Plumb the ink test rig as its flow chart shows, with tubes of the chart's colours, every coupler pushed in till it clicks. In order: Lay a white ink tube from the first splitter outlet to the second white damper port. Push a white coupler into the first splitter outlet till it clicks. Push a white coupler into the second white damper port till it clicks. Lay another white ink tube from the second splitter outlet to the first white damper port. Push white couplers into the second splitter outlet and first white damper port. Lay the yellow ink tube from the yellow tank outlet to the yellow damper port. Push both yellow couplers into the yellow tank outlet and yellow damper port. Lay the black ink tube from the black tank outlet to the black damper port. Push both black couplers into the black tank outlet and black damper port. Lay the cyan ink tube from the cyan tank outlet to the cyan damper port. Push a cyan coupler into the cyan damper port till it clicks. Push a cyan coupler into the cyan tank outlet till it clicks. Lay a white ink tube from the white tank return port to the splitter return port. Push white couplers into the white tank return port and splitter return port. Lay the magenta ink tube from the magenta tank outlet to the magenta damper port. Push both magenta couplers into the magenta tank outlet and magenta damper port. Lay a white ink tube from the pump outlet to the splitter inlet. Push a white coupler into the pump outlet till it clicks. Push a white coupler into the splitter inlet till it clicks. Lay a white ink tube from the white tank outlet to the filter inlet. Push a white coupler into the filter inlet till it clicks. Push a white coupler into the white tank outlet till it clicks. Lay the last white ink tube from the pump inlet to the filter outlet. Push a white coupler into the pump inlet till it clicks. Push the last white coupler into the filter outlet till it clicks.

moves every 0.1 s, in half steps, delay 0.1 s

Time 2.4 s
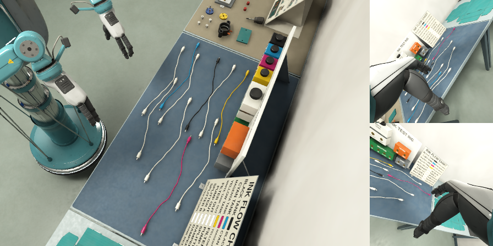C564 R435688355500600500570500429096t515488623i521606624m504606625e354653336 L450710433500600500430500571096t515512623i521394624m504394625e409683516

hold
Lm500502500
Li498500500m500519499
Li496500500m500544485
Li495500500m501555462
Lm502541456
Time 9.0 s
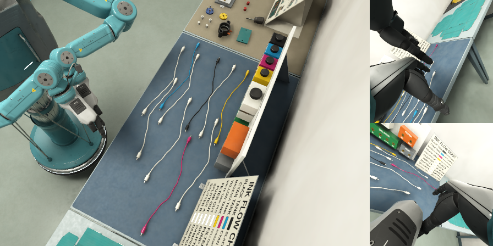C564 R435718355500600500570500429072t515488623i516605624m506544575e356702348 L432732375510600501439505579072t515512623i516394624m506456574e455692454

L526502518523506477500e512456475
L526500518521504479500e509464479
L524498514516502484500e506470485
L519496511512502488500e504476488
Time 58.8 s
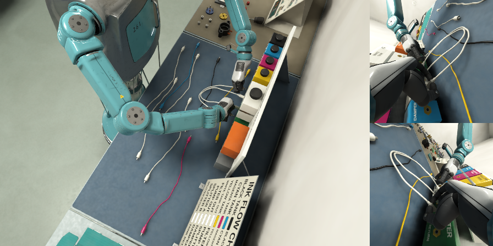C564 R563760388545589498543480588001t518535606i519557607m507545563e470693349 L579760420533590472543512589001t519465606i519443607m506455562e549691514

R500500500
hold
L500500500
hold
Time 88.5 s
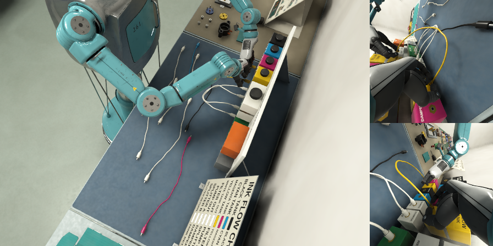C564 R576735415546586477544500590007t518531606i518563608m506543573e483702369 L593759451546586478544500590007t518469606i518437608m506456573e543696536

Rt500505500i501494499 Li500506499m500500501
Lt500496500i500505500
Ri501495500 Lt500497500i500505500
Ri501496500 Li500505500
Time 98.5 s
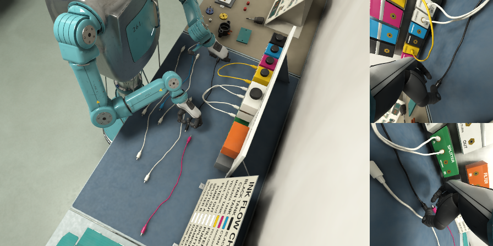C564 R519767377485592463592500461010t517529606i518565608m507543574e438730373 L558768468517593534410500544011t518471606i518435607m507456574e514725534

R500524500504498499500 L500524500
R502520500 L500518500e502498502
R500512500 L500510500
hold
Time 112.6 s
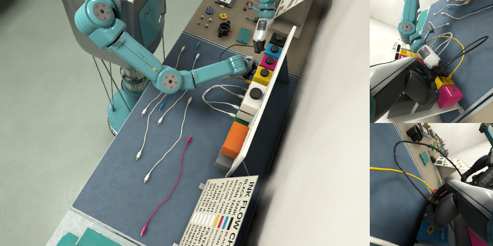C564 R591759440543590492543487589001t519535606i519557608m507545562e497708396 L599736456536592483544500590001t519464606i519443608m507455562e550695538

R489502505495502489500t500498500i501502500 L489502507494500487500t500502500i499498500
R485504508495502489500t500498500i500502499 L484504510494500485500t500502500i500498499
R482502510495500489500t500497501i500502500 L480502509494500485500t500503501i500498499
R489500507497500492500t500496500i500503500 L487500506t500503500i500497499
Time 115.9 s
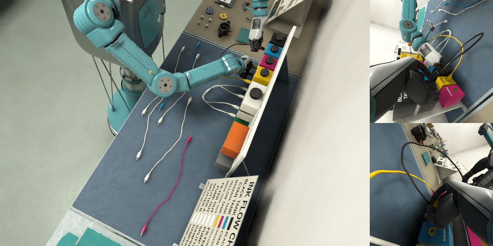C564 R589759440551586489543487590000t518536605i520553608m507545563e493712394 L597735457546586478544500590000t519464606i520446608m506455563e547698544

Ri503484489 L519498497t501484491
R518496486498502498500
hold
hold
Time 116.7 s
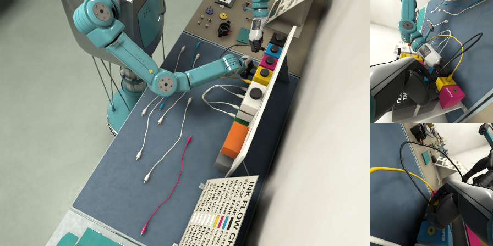C564 R590759440551585488542487590000t518536605i519553608m507545563e493711394 L597736457545586478544500590000t519464606i519446607m506455562e547698543

R530498472 L529500492
R526498473 L529500494
R519496480 L521500497
R512496488 L512498502
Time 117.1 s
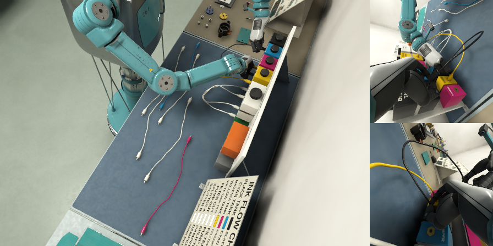C564 R590758440551585489542487590000t518536605i519553607m507545563e494711395 L598735456546586478545500590000t519464605i519446607m506455562e548698542

R510496489 L510498501
hold
hold
hold
hold
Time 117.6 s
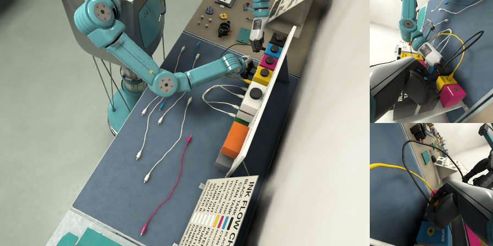C564 R590758440551585488543487589000t518536605i519553608m507545563e493711394 L598735456546586477544500590000t519464606i519446607m506455562e547698544

R514498484t502518490i504483488
R519498482i504482488
R523500479
R526500473
R529500470
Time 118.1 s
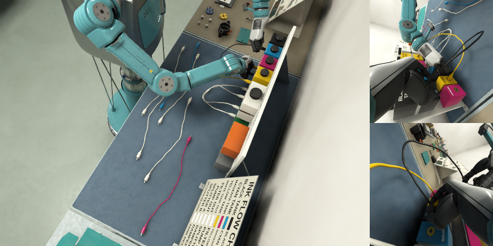C564 R590758440551586489542487590000t518536605i519553607m507545563e494711394 L598735456546586478544500590000t519464606i519446608m506455562e547698544

R533502466
R536502463
R538502459
hold
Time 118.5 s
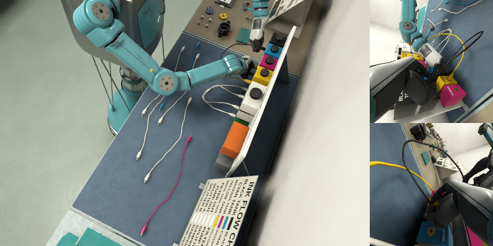C564 R590759440551586489542486590000t519536604i520553606m507545563e494711395 L598735457546586478544500590000t519463606i519445608m506455562e547698543

R536500461 Lt501484490i503517489
R524498471
R515494482
R514496484
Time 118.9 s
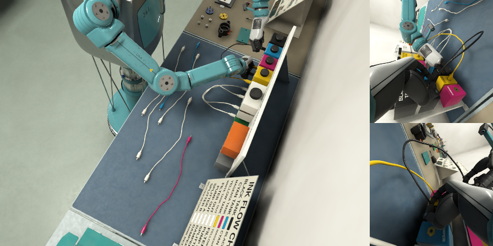C564 R590759440551585489542487590000t519536604i520553606m507545563e494711394 L598735457546586477544500590000t519463606i519446608m506455562e547698543

R514496484
hold
hold
hold
R512498490 L506500499
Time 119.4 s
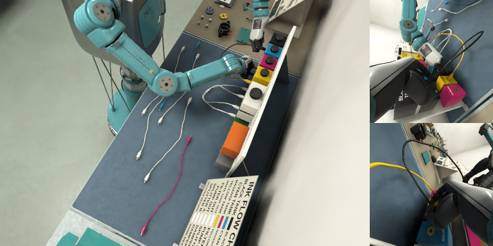C564 R590759440551585488543487590000t519537605i519553607m507545563e493711394 L598735457546586478544500590000t519463606i520446608m506455562e547698544

R505500495 L504500499
R500500498 L500500500
R496500501 L496500501
Lt501485491i503515490
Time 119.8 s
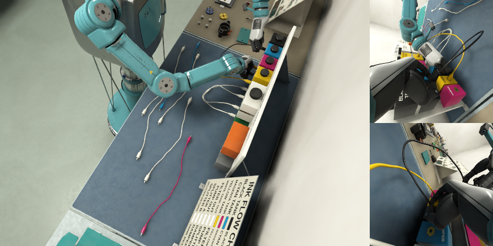C564 R590758440551585488543487589000t518537605i519553608m507545563e493712394 L598735457546586478544500590000t519464606i520446609m506455562e547698544

Rt502517490i504483488 Lt501489494i502511493
Rt502513493i503487491m500501499 Lt500491495i501509494
Rt501509496i502490494
Rt501510495i502489493 Lt501490495i502510494e503494505
R496502501t501506497i501494495m500499502 L498500502t501494497i502505496m500500502
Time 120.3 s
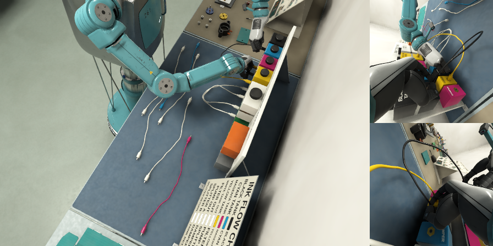C564 R590758440551585488543487589000t517536606i519553608m507546562e492712394 L598735457546586478543500590000t518464606i519446609m506455562e547698545

R493500503t500499500i499504498m500499506 L493498503t500502499i500496498m500501507
R485490508t500493501i498511499m499499508 L485494508t500507501i498490499m500500508
R474476512t501492502i499511500m499499506 L472488514t500508500i498489499m500500506
R459450506t501493501 L463482531498492500500i498492500m500500506
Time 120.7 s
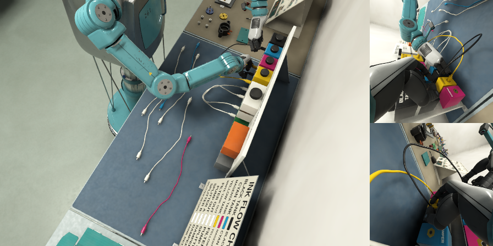C564 R588757441551585488543487589005t517532606i518560607m506544569e491713393 L595734458546586478543500590005t518468606i519440607m506456569e547697547

R447432501500502500500t500498500m500500502 L460482543494484501500t500502500i499497500
R443434500504512499500m500500504 L465488533491478505500
R451446501508524499500 L472494514489472507500
R464466497510532497500i500499500 L478498499489468507500
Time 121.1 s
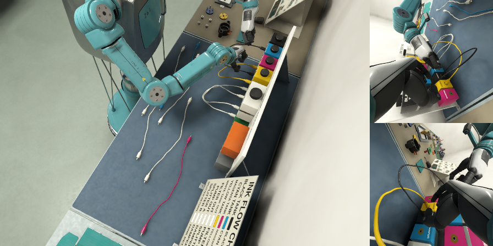C564 R577744442551585486548485586011t517529606i518566608m506544573e485715387 L588731465548586480532505595011t518471607i517434607m506456574e543698558

R476482497511534495500 L481500491487468504500
R477492491511534495500 L482500495489468505500
R476494482510534497500 L486500502489468505500
R475496474510534497500 L487502506491468505500
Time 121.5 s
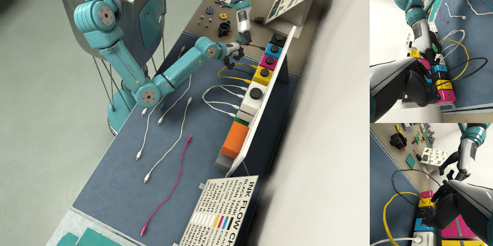C564 R571740440549585481567477570011t517529606i518565608m506544574e477722390 L584731464549586484508513599011t518471607i517434607m506456574e539702560

R472498472508536497500 L485504508493466505500
R468496469508536499500 L482502510495466505500
R463494464508536503500e466518515 L482502512495466505500
R456494457505536507500e467514507 L482502512497466506500
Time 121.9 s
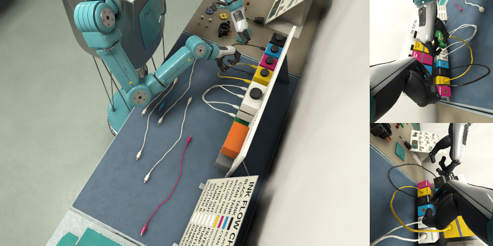C564 R564740434544586475583472549011t517529606i518565608m506544574e469728395 L580731466549587492484518597011t518471607i517434607m506456574e534708560

R448494450503536508500 L480502511501466508500
R447492446501534510500 L478502511503466508500
R445492446500534512500 L478502511503466507500
R445492446500534512500 L478502513503466507500
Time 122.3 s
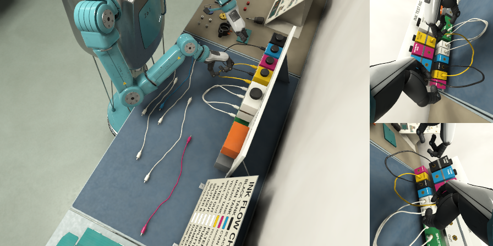C564 R553738423531589467594477526011t517529606i518565608m506544574e462731396 L576732469544590503459517590011t518471607i517434607m506456574e530714557

R445492446502534512500 L476502515505466507500
R445492444502536512500 L476502513505466507500
R445492444500536512500 L476504513505466507500
R445492444500534514500 L478504513505468509500
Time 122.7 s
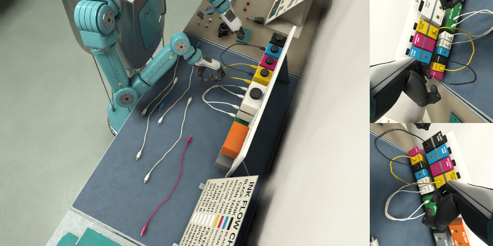C564 R541736411514592463599484500011t517529606i518565608m506544574e457732397 L571732472538591516438512577011t518471607i517434607m506456574e528718550

R445492444502534514500 L478502513505468509500
R445492444502534512500 L478502513505466509500
R447492444500534512500 L478502513505466507500
R453492449501530510500 L480502511505470507500
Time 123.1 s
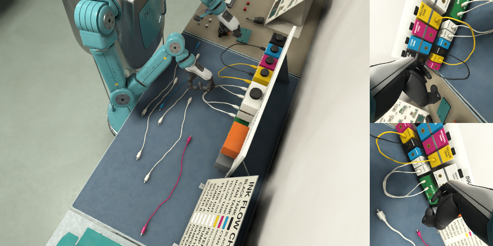C564 R528735399497593464597493475011t517529606i518565608m506544574e454733397 L566733476526593527420505560011t518471607i517434607m506456574e526722543

R460494458501526510500 L482502512505474507500
R470496469501520508500 L487502508503480505500
R481498479501514506500 L493502505504486503500e487510478
R490498488 L497502504502492502500
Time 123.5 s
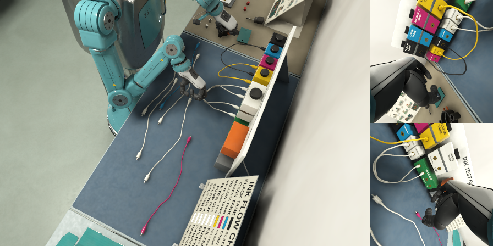C564 R520734391485593466591499459011t517529606i518565608m506544574e452733396 L562733478518593533411501545011t518471607i517434607m506456574e525723537

hold
hold
L500500500
B499500500
B491500500
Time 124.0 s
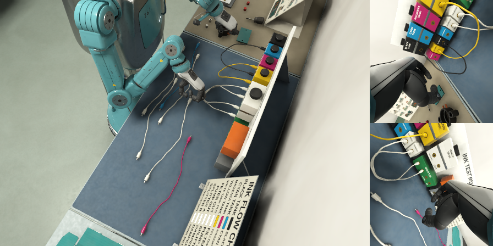C564 R519733390484593466590500457011t517529606i518565608m506544574e452733395 L562734479516593534410500543011t518471607i517434607m506456574e524724535

B476501500
B461503500
B452504500
B450504500
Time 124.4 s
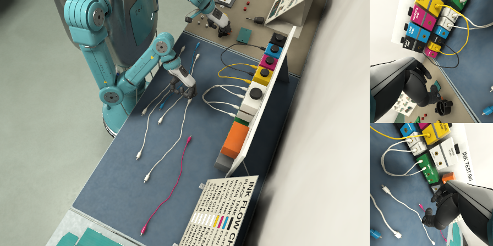C564 R508733394484593467590501457011t517529606i518565608m506544574e444733399 L551734483516593534410500543011t518471607i517434607m506456574e515724538

B455503500
B466502500
R502502498 B483501500
hold
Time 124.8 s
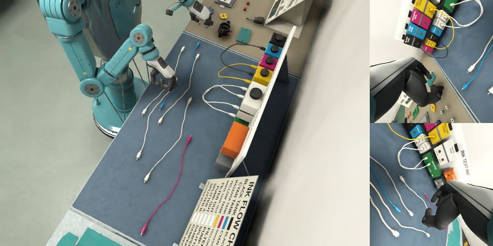C564 R491733402484593466590500457011t517529606i518565608m506544574e426733407 L533733491517593534410500543011t518471607i517434607m506456574e497724546

hold
hold
hold
hold
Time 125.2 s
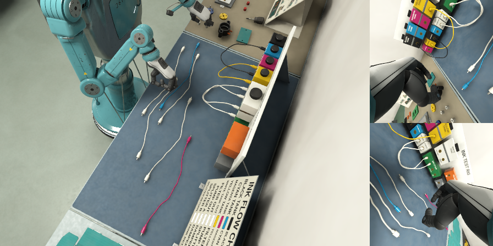C564 R492733401484593466590500457011t517529606i518565608m506544574e425733407 L535734490516593534410500543011t518471607i517434607m506456574e496724547

hold
R502504500 L502504500
R500526500 L500526500
R498552500 L498550500
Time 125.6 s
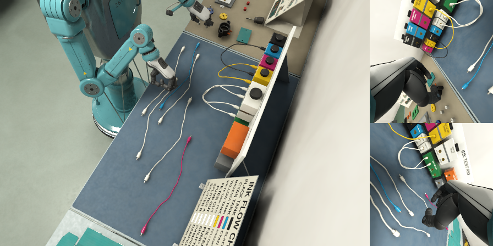C564 R492734402484593466590500457011t517529606i518565608m506544574e425733407 L535734490516593534410500543011t518471607i517434607m506456574e496724547

R498572500 L498570500
R498582502 L500582500
R498586502 L500588502
R498584500 L500584502
